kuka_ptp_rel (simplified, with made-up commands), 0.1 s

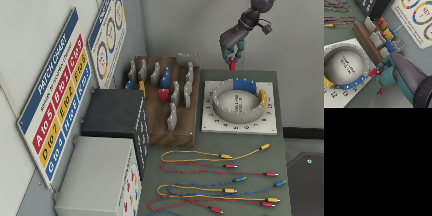R joints 69 40 53 117 -20 14 -35, 478 -109 83, -4 -3 -100, 92 39 -5, 3, tips 16 34 124, 16 59 125, 7 45 63, -10 43 56, -22 42 51. Torso joints 704. Base. Camera 522 1101 1064, 13 -69 -71, -99 -12 -7

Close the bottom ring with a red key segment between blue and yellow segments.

PTP_REL {A1 3.40, A2 0.80, A3 2.20, A4 2.93, A5 -0.96, A6 0.00, A7 -2.66}
GRIP(0.5)
